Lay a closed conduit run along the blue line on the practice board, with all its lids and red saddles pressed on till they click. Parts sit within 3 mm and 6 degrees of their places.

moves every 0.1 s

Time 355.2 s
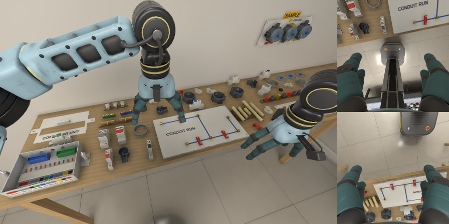C546 R574598306500600500400500492112t519434631i519566631m481566631r481434631e624542248 L491574319500600500600500508112t519566631i519434631m481434631r481566631e421537294 E496546

R499499498 L499500499
R500499498
R502499499500501499500
R507499499501502498500e500500497 L499499498
R512499499501504497500e501500494
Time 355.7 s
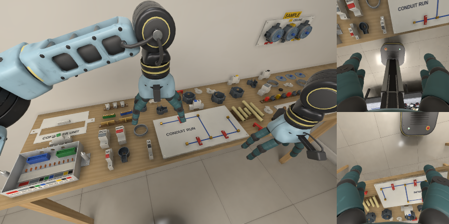C546 R575598306501600500400501493112t519434631i519566631m481566631r481434631e624541248 L491574319500600500600500508112t519566631i519434631m481434631r481566631e422537294 E496546

R518498499501506497500e500497491
R524498499501508496500e501498488
R528498498501510496500e501500485
R532498496501511496500e501503483
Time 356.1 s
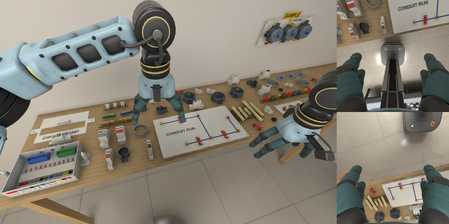C546 R582597307504600501400504501112t519434631i519566631m481566631r481434631e624540244 L491574319500600500600500508112t519566631i519434631m481434631r481566631e421537294 E496546

R534499494501513497500e501505480
R534501493500514498500e502508479
R532503491500514499500e502513479
R528506490500514501500e501515481
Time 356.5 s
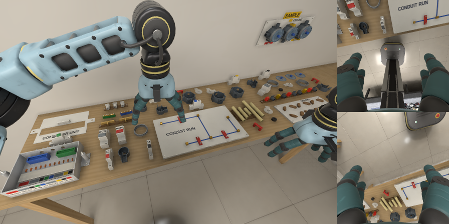C546 R594598305507600501402506517112t519434631i519566631m481566631r481434631e624542236 L491574319500600500600500508112t519566631i519434631m481434631r481566631e421537294 E496546

R524508490500513502500e501518482
R519510490500511503500e500518485
R514510491500509503500e500518488
R509509492500507503500e500517490
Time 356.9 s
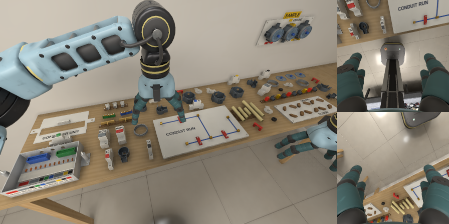C546 R601601302503600500405503530112t519434631i519566631m481566631r481434631e624547230 L491574319500600500600500508112t519566631i519434631m481434631r481566631e421537294 E496546

R505507494500505503500e500514493
R502505496500504503500e500510496
Re500506499
hold
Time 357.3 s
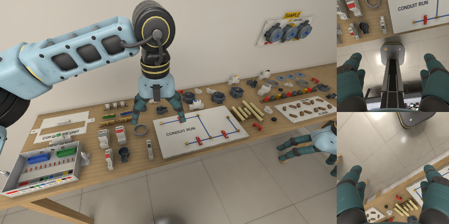C546 R603603301500600500406500535112t519434631i519566631m481566631r481434631e624551227 L491574319500600500600500508112t519566631i519434631m481434631r481566631e421537294 E496546

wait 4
R499499498
R498499497
hold
hold
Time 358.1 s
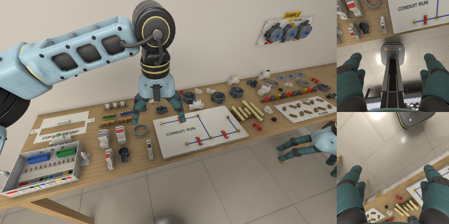C546 R603603301500600500406500535112t519434631i519566631m481566631r481434631e624552227 L491574319500600500600500508112t519566631i519434631m481434631r481566631e421537294 E496546

R499499499
hold
hold
Rt500508500i500492500m500492500r500508500 L482504494500495500500t500492500i500508500m500508500r500492500e482495493
R499499499500500499500t500512500i500488500m500488500r500512500 L464509488501490500500t500488500i500512500m500512500r500488500e463495486
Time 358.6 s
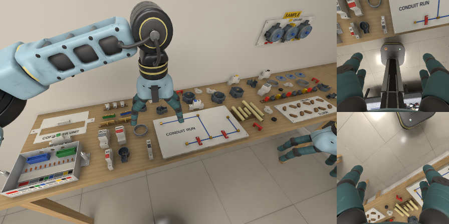C546 R602603301499600500406500535107t519439632i519562632m481562632r481438632e624552227 L489574318500600500599500510107t519561631i519438631m481438631r481562631e420537294 E496546

Rt500511500i500489500m500489500r500511500 L443515481501484500500t500489500i500512500m500512500r500488500e443501477
Rt500511499i500490499m500489499r500510499 L430518476500480499500t500489500i500511500m500511500r500489500e435509469
Rt500511500i500489500m500489500r500511500 L423520473499478500500t500489500i500511500m500511500r500489500e431515460
Rt500511500i500489500m500489500r500511500 L421520472499476500500t500489500i500511500m500511500r500489500e435517452
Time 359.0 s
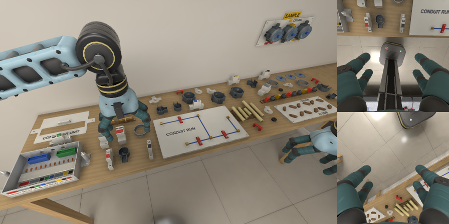C546 R603603301500600500406500535079t519454631i519548631m481548631r481452631e625552227 L467581311501600501595499532079t519547631i519452631m481452631r481548631e400539284 E496546

Rt500512500i500488500m500488500r500512500 L421521472499476501500t500489500i500511500m500511500r500489500e438518443
Rt500511500i500489500m500489500r500511500 L421521472499476501500t500489500i500511500m500511500r500489500e443519435
Rt500505500i500491500m500496500r500509500 L420521472499477501500t500497500i500505500m500505500r500495500e450518427
Rt500503500i500495500m500496500r500505500 L420521472499477501500t500484497i500524496m500524496r500476496
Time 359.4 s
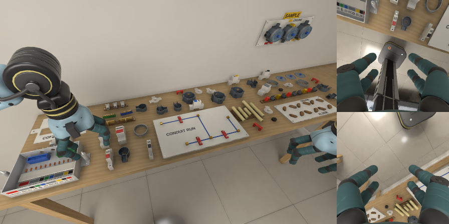C546 R603603301500600500406500535056t519464631i519536631m481538631r481464631e625552227 L441587302501600501583499556058t519537631i519462631m481462631r481538631e380545263 E496546

Rt500504499i500495499m500494499r500505499 L420521472499477501500t500497499i500504499m500504499r500496499
Rt500514497i500481496m500479496r500519496 L420521472499476501500t500482496i500526493m500526493r500474493
Rt500504499i500494499m500494499r500506499 L420521472499476501500t500505501i500493501m500493501r500507501
Rt500496501i500503501m500503501r500497501 L421521472500476501500
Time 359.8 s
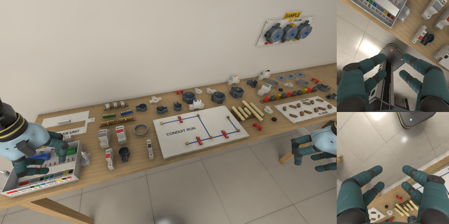C546 R603603301500600500406500535037t519472630i519526630m481526630r481474630e625552228 L414594294501600500564499577035t519527630i519476630m481476630r481524630e371551235 E496546

L421521472500477501500
Rm500506501 L422520473500477501500
Ri500503500r500497500 L431518475499480502500
L443514479499483502500i500499500m500499500r500501500
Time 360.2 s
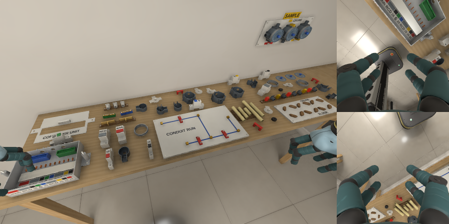C546 R603603301500600500406500535051t519466631i519533631m481534631r481467631e625552228 L393600287501600501545499589051t519534631i519466631m481466631r481534631e373554213 E496546

L463509486
L481504493500494501500
L494502497500498501500
hold
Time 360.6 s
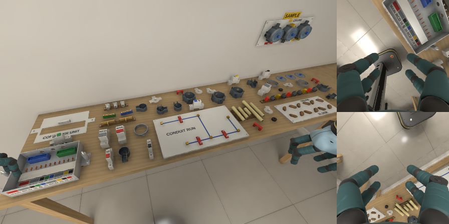C546 R603603301500600500406500535052t519466631i519534631m481534631r481466631e625552228 L384603283500600500537499593051t519534631i519466631m481466631r481534631e375554207 E496546

L500500499
hold
hold
hold
R501500499
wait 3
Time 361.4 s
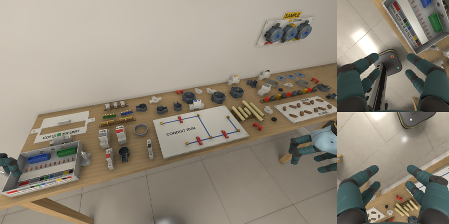C546 R603603301500600500406500535052t519466631i519534631m481534631r481466631e625552228 L383603283500600500537500593051t519534631i519466631m481466631r481534631e375553207 E496546

hold
B503496501
B509490504
B516483507
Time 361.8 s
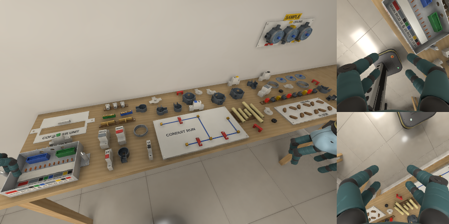C546 R603602301501600500406501535052t519466631i519534631m481534631r481466631e625552228 L384603284500600501537499593051t519534631i519466631m481466631r481534631e375554208 E496546

B523477509
B529471511
R502502503 B534465513
B539460515
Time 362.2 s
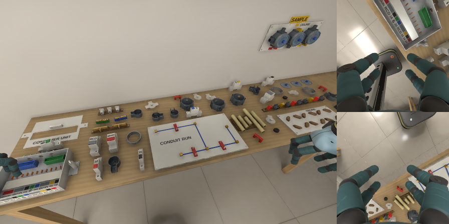C546 R603603301501600500406501535052t519466631i519534631m481534631r481466631e625552228 L384603283500600500537500593051t519534631i519466631m481466631r481534631e375554208 E496546

B543456516
B546454518
B547452519
B549451519
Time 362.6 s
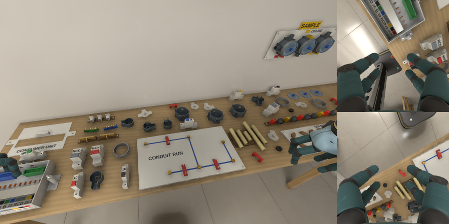C546 R603603301500600500406500535052t519466631i519534631m481534631r481466631e625552228 L383603283500600500537500593051t519534631i519466631m481466631r481534631e375553207 E496546

B549450519
B548451519
B546453518
B543457516
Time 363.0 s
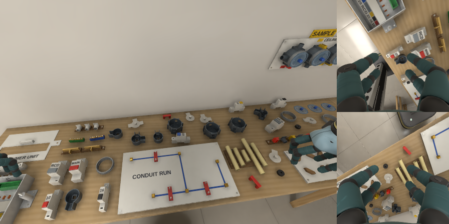C546 R603603301500600500406500535052t519466631i519534631m481534631r481466631e622552225 L383603283500600500537500593051t519534631i519466631m481466631r481534631e372553205 E496546

B539460515
B535464514
B530469512
B524476509
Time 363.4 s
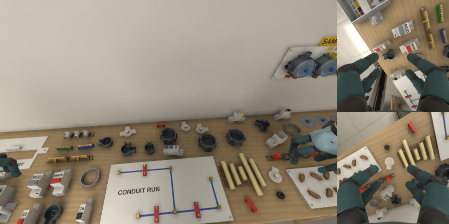C546 R603603301500600500406500535052t519466631i519534631m481534631r481466631e623552225 L383603283500600500537500593051t519534631i519466631m481466631r481534631e373553205 E496546

B517482507
B511489505
hold
hold
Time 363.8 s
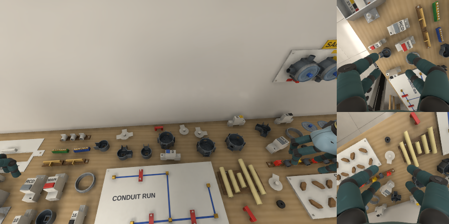C546 R603603301500600500406500535052t519466631i519534631m481534631r481466631e624552227 L383603282500600500537500593051t519534631i519466631m481466631r481534631e374553206 E496546

hold
hold
hold
hold
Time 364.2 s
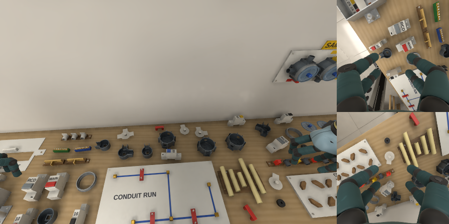C546 R603603301500600500406500535052t519466631i519534631m481534631r481466631e625552228 L384603283500600500537500593051t519534631i519466631m481466631r481534631e375553207 E496546

hold
hold
hold
E503505
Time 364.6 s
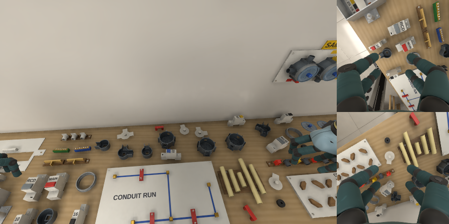C546 R603603301500600500406500535052t519466631i519534631m481534631r481466631e625552228 L384603283500600500537500593051t519534631i519466631m481466631r481534631e375553207 E496546

E512518
E518528
E516526
hold
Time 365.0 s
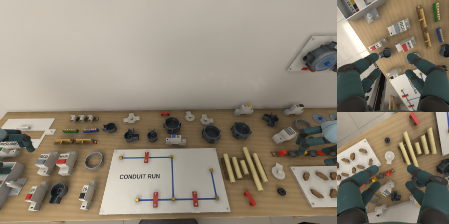C551 R607601296500600500409500541052t519466631i519534631m481534631r481466631e625550222 L387601291500600500542500591051t519534631i519466631m481466631r481534631e373552216 E499551

hold
hold
hold
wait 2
L499506496499509501500
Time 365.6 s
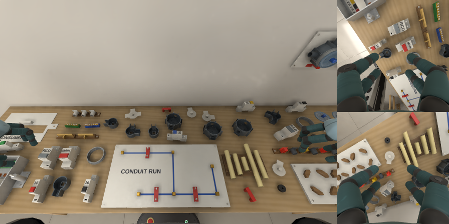C552 R608601295500600500409500542052t519466631i519534631m481534631r481466631e625549221 L387601292500600500543500590051t519534631i519466631m481466631r481534631e373551217 E500552

L498514492497520502500
L497523488496532503500
L496529485495540504500
L496532483495545506500
